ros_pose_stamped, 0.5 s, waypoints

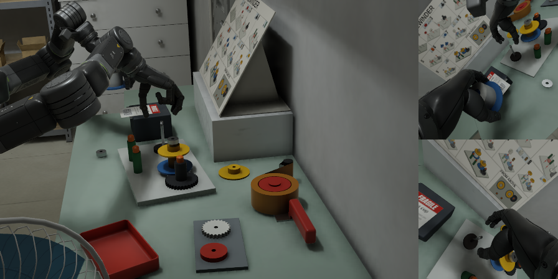R 571 17 992, 0 0 -100, 100 9 0, 60, tips 15 9 125, 24 84 125, 6 84 126, -10 41 66, -21 39 60. L 454 206 1018, 0 0 -100, -95 31 0, 80, tips 15 -1 125, 21 -94 125, 4 -98 126, -13 -95 122, -27 -90 109. Base. Camera 442 -1449 1537, 16 90 -40, 98 -19 -4
right_pose: {position: {x: 0.5712, y: 0.0167, z: 0.9918}, orientation: {x: -0.673, y: -0.740, z: 0.002, w: 0.001}}
right_gripper: {position: 0.0604}
right_thumb: {thumb_x: 0.0150, thumb_y: 0.0088, thumb_z: 0.1246}
right_index: {index_x: 0.0238, index_y: 0.0840, index_z: 0.1255}
right_middle: {middle_x: 0.0064, middle_y: 0.0844, middle_z: 0.1256}
right_ring: {ring_x: -0.0099, ring_y: 0.0407, ring_z: 0.0664}
right_little: {little_x: -0.0210, little_y: 0.0387, little_z: 0.0596}
left_pose: {position: {x: 0.4542, y: 0.2062, z: 1.0184}, orientation: {x: -0.586, y: 0.810, z: 0.000, w: 0.001}}
left_gripper: {position: 0.0804}
left_thumb: {thumb_x: 0.0151, thumb_y: -0.0008, thumb_z: 0.1246}
left_index: {index_x: 0.0215, index_y: -0.0944, index_z: 0.1254}
left_middle: {middle_x: 0.0044, middle_y: -0.0980, middle_z: 0.1256}
left_ring: {ring_x: -0.0128, ring_y: -0.0952, ring_z: 0.1219}
left_little: {little_x: -0.0270, little_y: -0.0903, little_z: 0.1088}
base: {forward: 0.0000, left: 0.0000, turn_left: 0.000}

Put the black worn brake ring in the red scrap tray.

right_pose: {position: {x: 0.5708, y: 0.0166, z: 0.8993}, orientation: {x: -0.672, y: -0.740, z: 0.002, w: 0.001}}
right_gripper: {position: 0.0605}
right_thumb: {thumb_x: 0.0151, thumb_y: 0.0098, thumb_z: 0.1246}
right_index: {index_x: 0.0238, index_y: 0.0826, index_z: 0.1255}
right_middle: {middle_x: 0.0064, middle_y: 0.0830, middle_z: 0.1256}
right_little: {little_x: -0.0212, little_y: 0.0391, little_z: 0.0592}
left_pose: {position: {x: 0.4540, y: 0.2073, z: 1.0191}, orientation: {x: -0.587, y: 0.810, z: 0.000, w: 0.001}}
left_gripper: {position: 0.0658}
left_thumb: {thumb_x: 0.0148, thumb_y: -0.0278, thumb_z: 0.1236}
left_index: {index_x: 0.0204, index_y: -0.0779, index_z: 0.1262}
left_middle: {middle_x: 0.0054, middle_y: -0.0890, middle_z: 0.1259}
left_ring: {ring_x: -0.0118, ring_y: -0.0908, ring_z: 0.1223}
left_little: {little_x: -0.0273, little_y: -0.0919, little_z: 0.1087}
base: {forward: -0.0001, left: 0.0001, turn_left: 0.000}
